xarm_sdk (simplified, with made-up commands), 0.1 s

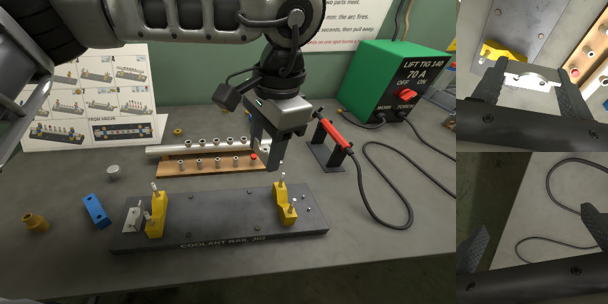R 362 -330 217, 8 -5 -100, 56 83 0, 110. L 383 19 167, 0 1 -100, 82 58 0, 56. Base. Head 14 42. Camera 121 21 402, 71 18 -68, 25 -97 0
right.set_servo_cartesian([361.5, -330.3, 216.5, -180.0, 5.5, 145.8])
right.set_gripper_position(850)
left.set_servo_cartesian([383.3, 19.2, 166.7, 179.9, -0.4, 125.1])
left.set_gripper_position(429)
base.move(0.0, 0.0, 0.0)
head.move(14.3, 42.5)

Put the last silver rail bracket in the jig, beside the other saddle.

right.set_servo_cartesian([361.5, -330.4, 216.5, -180.0, 5.5, 145.8])
left.set_servo_cartesian([386.3, -41.9, 160.4, 180.0, 0.1, 116.4])
left.set_gripper_position(351)
